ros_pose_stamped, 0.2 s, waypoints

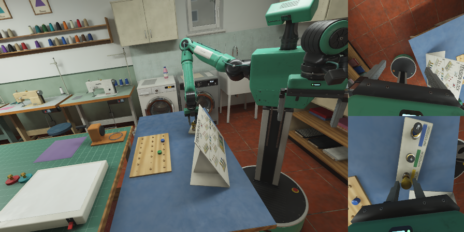R 164 -527 903, -1 0 -100, -55 84 0, 36. L 610 50 1253, 0 0 -100, 0 -100 0, 110. Base. Camera 1142 -34 1511, -75 -50 -44, -50 86 -12
right_pose: {position: {x: 0.1642, y: -0.5268, z: 0.9028}, orientation: {x: 0.286, y: -0.958, z: 0.000, w: 0.003}}
right_gripper: {position: 0.0358}
left_pose: {position: {x: 0.6102, y: 0.0504, z: 1.2529}, orientation: {x: -1.000, y: 0.000, z: 0.001, w: 0.001}}
left_gripper: {position: 0.1100}
base: {forward: 0.0000, left: 0.0000, turn_left: 0.000}

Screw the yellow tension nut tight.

right_pose: {position: {x: 0.1638, y: -0.5269, z: 0.9030}, orientation: {x: 0.285, y: -0.959, z: 0.000, w: 0.000}}
left_pose: {position: {x: 0.6097, y: 0.0503, z: 1.2531}, orientation: {x: -1.000, y: 0.000, z: 0.001, w: 0.001}}
